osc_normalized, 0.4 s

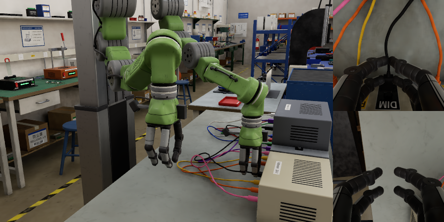R 359 -441 191, 0 -1 -100, -1 100 -1, 18, tips 19 -17 146, 18 17 147, -18 17 147, -18 -17 147. L 512 -131 50, 3 -1 -100, 0 100 -1, 0, tips 18 6 147, 18 -8 147, -18 -13 146, -18 14 146. Base. Camera 654 -1066 487, -41 88 -25, 91 42 -2

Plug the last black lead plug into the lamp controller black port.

[-0.003, 0.000, 0.001, 0.000, 0.000, 0.000, 0.71, 0.000, 0.000, 0.000, 0.000, 0.000, 0.000, 0.000, 0.000, 0.000, 0.000, 0.000, 0.000, 0.027, 0.003, 0.003, 0.004, -0.005, -0.001, 1.00, 0.000, 0.000, 0.000, 0.000, 0.000, 0.000, 0.000, 0.000, 0.000, 0.000, 0.000, 0.000, 0.000, 0.000, 0.000]
